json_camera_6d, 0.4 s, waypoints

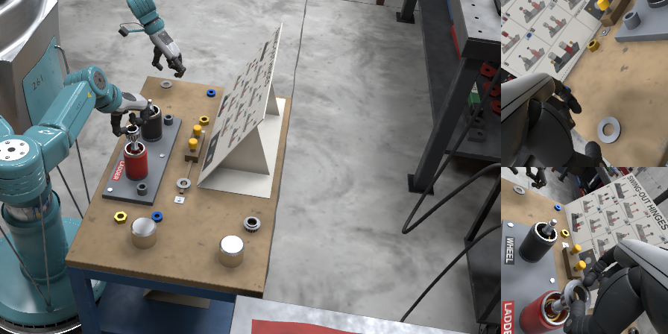R -283 -88 1414, -6 70 71, 77 -43 48, 14, tips 17 26 107, 18 65 108, 6 45 63. L -252 -285 1801, -7 71 70, -85 -41 34, 29, tips 16 -17 107, 16 -77 107, 6 -44 74. Base. Camera 1123, 8 -70 -71
{"right": {"position": [-0.283, -0.088, 1.414], "rotation": [-0.641, -0.576, 0.507, 0.765, -0.426, 0.483], "gripper": 0.014, "thumb": [0.017, 0.026, 0.107], "index": [0.018, 0.065, 0.108], "middle": [0.006, 0.045, 0.063]}, "left": {"position": [-0.252, -0.285, 1.801], "rotation": [-0.529, 0.572, -0.627, -0.846, -0.413, 0.337], "gripper": 0.029, "thumb": [0.016, -0.017, 0.107], "index": [0.016, -0.077, 0.107], "middle": [0.006, -0.044, 0.074]}, "base": [0.000, 0.000, 0.000]}

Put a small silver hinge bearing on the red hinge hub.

{"right": {"position": [-0.282, -0.076, 1.425], "rotation": [-0.640, -0.578, 0.507, 0.766, -0.425, 0.483], "gripper": 0.000, "thumb": [0.018, 0.034, 0.103], "index": [0.019, 0.056, 0.104], "middle": [0.006, 0.045, 0.063]}, "left": {"position": [-0.252, -0.285, 1.801], "rotation": [-0.529, 0.572, -0.627, -0.846, -0.413, 0.337], "gripper": 0.028, "thumb": [0.016, -0.016, 0.106], "index": [0.016, -0.077, 0.107], "middle": [0.006, -0.044, 0.073]}, "base": [0.000, 0.000, 0.000]}
